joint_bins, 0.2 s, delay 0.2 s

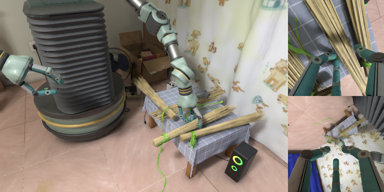R joints 39 51 -52 111 -106 63 92, 449 -120 529, 13 76 -64, -40 63 67, 36, tips 0 -26 147, 22 13 147, -22 13 147. L joints 53 29 -87 38 -128 52 10, 591 389 259, 23 15 -96, 97 3 23, 36, tips 0 60 147, 8 -3 146, -9 -3 147. Torso joints 25. Camera 1063 -102 834, -74 38 -56, 47 88 -2

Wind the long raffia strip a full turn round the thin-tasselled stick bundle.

128 128 128 128 128 128 128 65 128 128 128 128 128 128 128 128 128 128 128 128 128 128 128 128 26 128 113 128 128 128 128 128 128 128 128
